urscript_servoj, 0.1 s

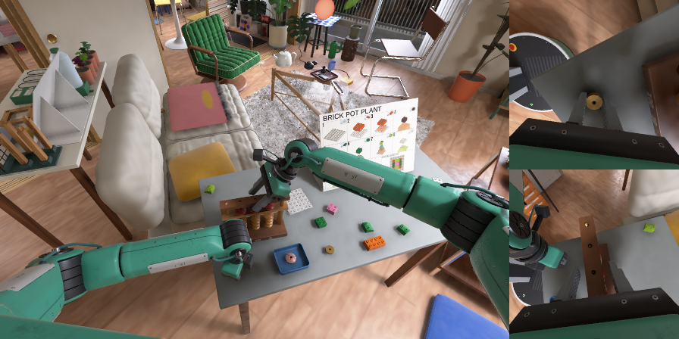R joints 63 20 -82 83 -86 62 -54, 570 62 942, -18 55 -81, 95 31 0, 50. L joints 33 30 -73 104 -141 87 145, 419 94 777, 0 0 -100, 97 -23 0, 26. Torso joints 759. Base. Head 7 47. Camera 135 10 1550, 67 8 -74, 12 -99 0
servoj([1.1076, 0.3504, -1.4263, 1.4434, -1.5066, 1.0903, -0.9501]) # right
rq_move(138) # right
servoj([0.5690, 0.5186, -1.2751, 1.8219, -2.4537, 1.5134, 2.5350]) # left
rq_move(194) # left
set_torso([0.759])
set_base([0.000, 0.000, 0.0000])
set_head([0.1215, 0.8219])

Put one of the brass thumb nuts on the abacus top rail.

servoj([1.1376, 0.3687, -1.4131, 1.4842, -1.4921, 1.1193, -0.9369]) # right
servoj([0.5801, 0.5254, -1.2635, 1.8583, -2.4390, 1.5470, 2.5458]) # left
rq_move(255) # left
set_base([0.000, 0.000, 0.0003])
set_head([0.1190, 0.8227])
